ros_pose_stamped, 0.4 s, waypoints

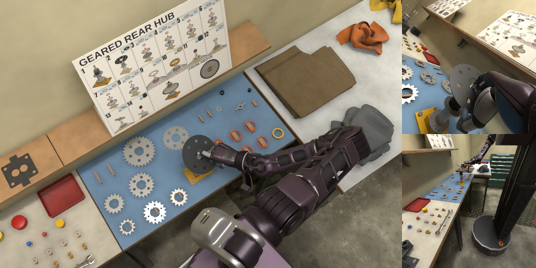R 359 -223 938, 47 24 -85, 78 35 52, 26, tips 13 13 91, 14 66 91, 5 37 58, -8 35 51, -18 34 46. Base. Camera 14 114 2256, 30 -26 -92, -67 -74 -1
pose: {position: {x: 0.3586, y: -0.2228, z: 0.9380}, orientation: {x: 0.517, y: 0.811, z: 0.234, w: 0.138}}
gripper: {position: 0.0260}
thumb: {thumb_x: 0.0131, thumb_y: 0.0127, thumb_z: 0.0907}
index: {index_x: 0.0135, index_y: 0.0659, index_z: 0.0914}
middle: {middle_x: 0.0053, middle_y: 0.0366, middle_z: 0.0578}
ring: {ring_x: -0.0080, ring_y: 0.0346, ring_z: 0.0512}
little: {little_x: -0.0175, little_y: 0.0341, little_z: 0.0464}
base: {forward: 0.0000, left: 0.0000, turn_left: 0.000}

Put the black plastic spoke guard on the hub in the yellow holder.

pose: {position: {x: 0.3573, y: -0.2229, z: 0.9145}, orientation: {x: 0.521, y: 0.810, z: 0.231, w: 0.139}}
gripper: {position: 0.0223}
thumb: {thumb_x: 0.0135, thumb_y: 0.0151, thumb_z: 0.0901}
index: {index_x: 0.0139, index_y: 0.0630, index_z: 0.0909}
middle: {middle_x: 0.0052, middle_y: 0.0366, middle_z: 0.0577}
ring: {ring_x: -0.0081, ring_y: 0.0347, ring_z: 0.0509}
little: {little_x: -0.0172, little_y: 0.0340, little_z: 0.0464}
base: {forward: 0.0005, left: 0.0008, turn_left: 0.000}
